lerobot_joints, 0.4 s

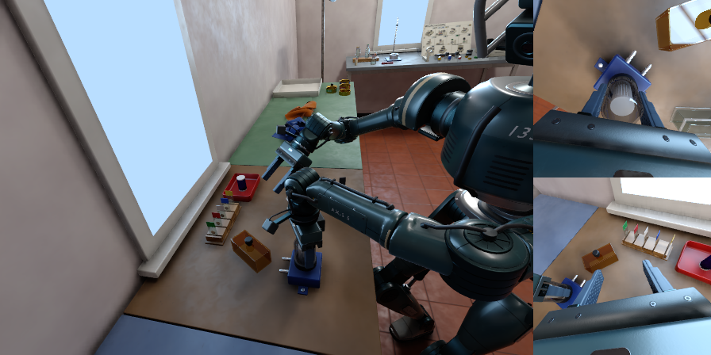R joints 31 55 -23 126 -139 75 36, 516 -266 162, 77 12 -63, 15 -99 0, 70. L joints 85 -1 -89 65 85 -89 -119, 502 -59 72, 1 0 -100, -8 -100 0, 53. Torso joints 298. Base. Camera 669 368 603, -18 -82 -54, -96 28 -10
{"right_j1.pos": 31.1, "right_j2.pos": 54.8, "right_j3.pos": -23.0, "right_j4.pos": 125.6, "right_j5.pos": -138.8, "right_j6.pos": 75.5, "right_j7.pos": 35.6, "right_grip.pos": 63, "left_j1.pos": 85.1, "left_j2.pos": -0.8, "left_j3.pos": -88.8, "left_j4.pos": 64.6, "left_j5.pos": 84.7, "left_j6.pos": -88.9, "left_j7.pos": -119.1, "left_grip.pos": 48, "t1.pos": 298.1, "forward.pos": 0.0, "left.pos": 0.0, "turn_left.pos": 0.0}

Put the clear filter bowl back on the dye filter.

{"right_j1.pos": 31.1, "right_j2.pos": 54.8, "right_j3.pos": -23.1, "right_j4.pos": 125.5, "right_j5.pos": -138.8, "right_j6.pos": 75.4, "right_j7.pos": 35.5, "right_grip.pos": 63, "left_j1.pos": 85.4, "left_j2.pos": -0.9, "left_j3.pos": -90.1, "left_j4.pos": 64.6, "left_j5.pos": 85.4, "left_j6.pos": -88.0, "left_j7.pos": -163.3, "left_grip.pos": 61, "t1.pos": 298.4, "forward.pos": 0.0, "left.pos": 0.0, "turn_left.pos": 0.0}
